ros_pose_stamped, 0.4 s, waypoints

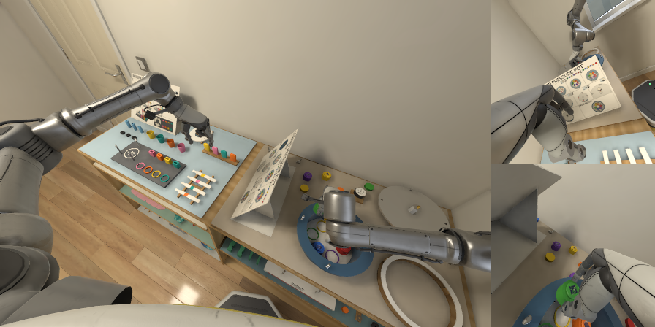R 509 -231 981, 0 1 -100, 92 -40 0, 23, tips 14 22 134, 16 73 135, 7 48 68, -11 46 60. L 620 256 1154, 0 0 -100, -1 100 0, 42, tips 12 -11 134, 16 -90 135, 6 -47 80, -11 -43 71. Base. Camera 134 12 1629, 65 9 -76, 14 -99 0
right_pose: {position: {x: 0.5089, y: -0.2314, z: 0.9809}, orientation: {x: -0.837, y: -0.547, z: -0.003, w: 0.001}}
right_gripper: {position: 0.0231}
right_thumb: {thumb_x: 0.0138, thumb_y: 0.0216, thumb_z: 0.1342}
right_index: {index_x: 0.0164, index_y: 0.0734, index_z: 0.1352}
right_middle: {middle_x: 0.0071, middle_y: 0.0484, middle_z: 0.0677}
right_ring: {ring_x: -0.0110, ring_y: 0.0464, ring_z: 0.0600}
left_pose: {position: {x: 0.6196, y: 0.2563, z: 1.1541}, orientation: {x: -0.006, y: 1.000, z: 0.000, w: 0.001}}
left_gripper: {position: 0.0416}
left_thumb: {thumb_x: 0.0121, thumb_y: -0.0112, thumb_z: 0.1340}
left_index: {index_x: 0.0158, index_y: -0.0905, index_z: 0.1354}
left_middle: {middle_x: 0.0062, middle_y: -0.0475, middle_z: 0.0803}
left_ring: {ring_x: -0.0111, ring_y: -0.0431, ring_z: 0.0712}
base: {forward: 0.0000, left: 0.0000, turn_left: 0.000}

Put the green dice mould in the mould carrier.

right_pose: {position: {x: 0.4475, y: -0.2267, z: 0.9791}, orientation: {x: -0.854, y: -0.521, z: 0.001, w: 0.001}}
right_gripper: {position: 0.0082}
right_thumb: {thumb_x: 0.0138, thumb_y: 0.0346, thumb_z: 0.1322}
right_index: {index_x: 0.0186, index_y: 0.0608, index_z: 0.1322}
right_ring: {ring_x: -0.0110, ring_y: 0.0459, ring_z: 0.0601}
left_pose: {position: {x: 0.6194, y: 0.2562, z: 1.1544}, orientation: {x: -0.006, y: 1.000, z: 0.000, w: 0.001}}
left_thumb: {thumb_x: 0.0122, thumb_y: -0.0115, thumb_z: 0.1339}
left_index: {index_x: 0.0159, index_y: -0.0906, index_z: 0.1354}
left_ring: {ring_x: -0.0111, ring_y: -0.0431, ring_z: 0.0713}
